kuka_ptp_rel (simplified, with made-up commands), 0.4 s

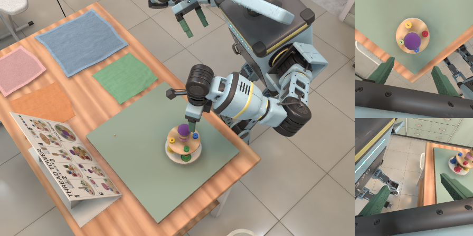R joints 101 32 -33 123 -61 89 -30, 326 -61 275, -21 74 -64, 83 48 28, 110. L joints 146 45 -94 83 -70 110 -3, 517 299 262, 0 0 -100, -69 -72 0, 81. Torso joints 416. Base. Camera 816 772 1202, -22 -46 -86, -90 43 0

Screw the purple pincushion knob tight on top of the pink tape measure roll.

END
